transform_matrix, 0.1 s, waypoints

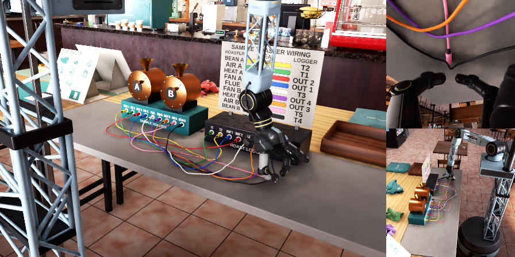R 549 -432 29, 2 -41 -91, 99 -13 9, 19, tips 0 -22 158, 30 124 157, 0 20 160, -30 125 157. Base. Camera -430 -820 586, 73 58 -36, 62 -78 3
matrix: 0.156 0.988 0.024 0.549 0.901 -0.132 -0.414 -0.432 -0.406 0.086 -0.910 0.029; gripper: 0.019; thumb: 0.000 -0.022 0.158; index: 0.030 0.124 0.157; middle: 0.000 0.020 0.160; ring: -0.030 0.125 0.157
base: 0.000 0.000 0.000

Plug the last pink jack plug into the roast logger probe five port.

matrix: 0.154 0.988 0.028 0.549 0.900 -0.128 -0.416 -0.432 -0.407 0.090 -0.909 0.026; thumb: 0.000 -0.023 0.158; index: 0.030 0.125 0.156
base: 0.000 0.000 0.001
